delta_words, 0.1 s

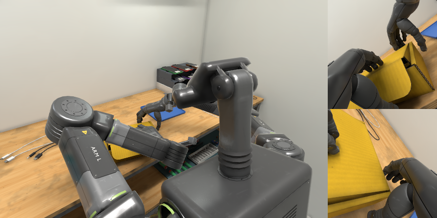R -59 506 783, -17 98 4, -95 -17 25, 75, tips 15 2 124, 21 92 125, 4 92 125, -12 93 122, -27 90 109. L -57 494 634, -33 80 50, 45 59 -67, 86, tips 15 4 124, 21 -98 125, 4 -97 125, -13 -98 122, -28 -98 105. Base. Camera 1384, 1 47 88, 100 -3 0

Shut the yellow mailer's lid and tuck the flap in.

R right 0 open 1t500500500i500500500m500500500r500500500l499503498 L left 2 down 1 away 6 tipnear 1 close 1t500500500i500500500m501501500r500500500
